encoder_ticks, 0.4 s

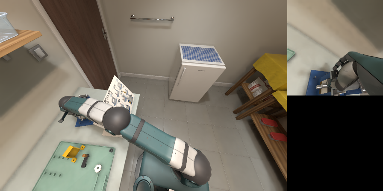R joints -78 61 52 30 0, 202 756 162, 0 -1 -100, 20 98 -1, 20, tips 15 22 124, 17 71 125, 7 44 74. Torso joints 660. Base. Camera 11 189 803, 59 13 -80, 21 -98 0
1158,2742,2639,2393,2047,20,15,22,124,17,71,125,7,44,74,660,0,0,2048

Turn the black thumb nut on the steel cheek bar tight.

1180,2722,2681,2369,2048,22,15,22,124,15,73,126,7,44,74,660,0,0,2047
